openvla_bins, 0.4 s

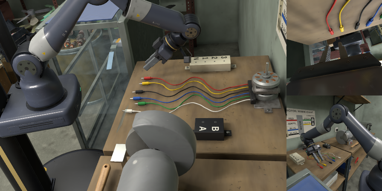R 18 -120 1170, -64 53 55, -18 60 -78, 28. Camera 647, -15 -80 -57

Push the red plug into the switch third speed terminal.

129 131 130 128 128 128 66
